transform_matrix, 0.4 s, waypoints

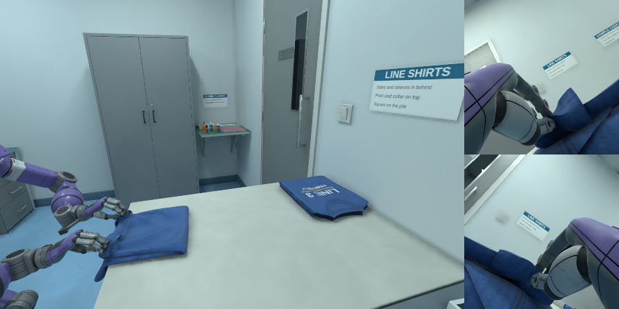R 597 -90 839, 88 7 -47, 47 4 88, 0, tips 18 45 123, 20 61 126, 4 58 125, -12 52 122. L 597 99 839, 88 -8 -47, -47 4 -88, 0, tips 22 -44 122, 24 -59 126, 4 -54 124, -12 -51 121. Base. Camera 935 -748 1334, 14 94 -30, 99 -15 -2
right matrix: -0.085 0.470 0.879 0.597 0.996 0.043 0.074 -0.090 -0.003 0.882 -0.472 0.839; gripper: 0.000; thumb: 0.018 0.045 0.123; index: 0.020 0.061 0.126; middle: 0.004 0.058 0.125; ring: -0.012 0.052 0.122
left matrix: -0.088 -0.468 0.880 0.597 -0.996 0.043 -0.077 0.099 -0.002 -0.883 -0.470 0.839; gripper: 0.000; thumb: 0.022 -0.044 0.122; index: 0.024 -0.059 0.126; middle: 0.004 -0.054 0.124; ring: -0.012 -0.051 0.121
base: 0.000 0.000 0.000

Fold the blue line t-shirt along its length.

right matrix: -0.085 0.470 0.878 0.598 0.996 0.042 0.074 -0.090 -0.002 0.882 -0.472 0.837; thumb: 0.020 0.076 0.105; index: 0.020 0.038 0.116; middle: 0.005 0.048 0.120
left matrix: -0.089 -0.467 0.880 0.599 -0.996 0.043 -0.077 0.098 -0.002 -0.883 -0.469 0.838; thumb: 0.021 -0.075 0.104; index: 0.019 -0.035 0.115; middle: 0.005 -0.046 0.120
